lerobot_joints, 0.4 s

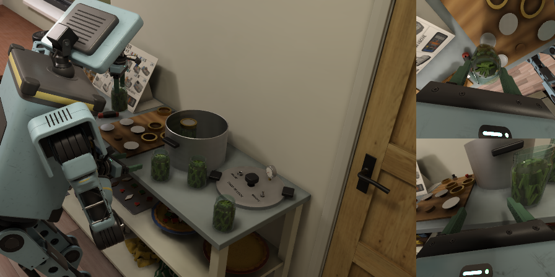R joints 38 12 -85 114 -57 -72 -107, 346 85 52, 92 34 -20, 34 -94 -2, 92. L joints 138 81 -112 106 94 -91 -11, 423 480 198, 1 1 -100, -58 -81 -1, 64. Torso joints 438. Base. Camera -151 -1441 1082, 42 76 -49, 89 -44 7
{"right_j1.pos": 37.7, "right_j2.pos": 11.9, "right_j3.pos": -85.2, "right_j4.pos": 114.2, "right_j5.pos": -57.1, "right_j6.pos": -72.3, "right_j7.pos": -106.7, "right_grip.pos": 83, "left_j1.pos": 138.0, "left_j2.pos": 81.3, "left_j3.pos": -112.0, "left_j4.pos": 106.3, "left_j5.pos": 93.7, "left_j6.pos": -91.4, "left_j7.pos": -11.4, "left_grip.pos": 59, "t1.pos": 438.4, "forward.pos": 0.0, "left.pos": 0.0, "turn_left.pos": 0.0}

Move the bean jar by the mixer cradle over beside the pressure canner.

{"right_j1.pos": 37.9, "right_j2.pos": 11.9, "right_j3.pos": -85.2, "right_j4.pos": 114.7, "right_j5.pos": -57.1, "right_j6.pos": -72.5, "right_j7.pos": -107.2, "right_grip.pos": 83, "left_j1.pos": 140.3, "left_j2.pos": 72.6, "left_j3.pos": -116.0, "left_j4.pos": 117.5, "left_j5.pos": 96.6, "left_j6.pos": -86.2, "left_j7.pos": 11.5, "left_grip.pos": 49, "t1.pos": 436.2, "forward.pos": -0.1, "left.pos": 0.0, "turn_left.pos": 0.0}
